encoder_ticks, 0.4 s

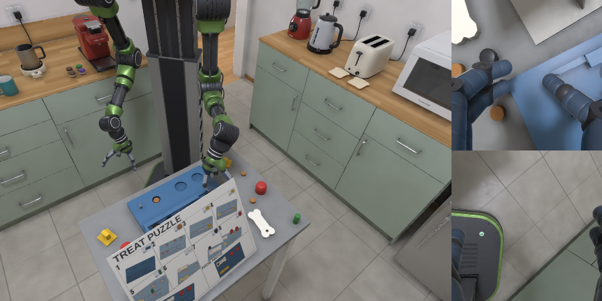R joints 1 -30 95 30 -62 55, 278 -205 721, 32 -22 -92, 21 -93 29, 126, tips 0 -75 146, 12 74 147, -12 74 147. L joints 21 -10 112 31 -81 72, 484 342 922, 41 32 -85, 27 -94 -22, 32, tips 0 25 145, 12 -23 146, -12 -24 147. Torso joints 727. Base. Camera 1149 434 1826, -70 -9 -71, -16 99 4
2057,1708,3129,2385,1343,2679,126,0,-75,146,12,74,147,-12,74,147,2292,1934,3324,2401,1123,2869,32,0,25,145,12,-23,146,-12,-24,147,727,0,0,2048

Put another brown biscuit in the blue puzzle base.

2057,1708,3129,2385,1343,2679,126,0,-75,146,12,74,147,-12,74,147,2571,1823,3368,2512,1005,2490,31,0,25,146,12,-23,147,-12,-24,146,727,0,0,2048
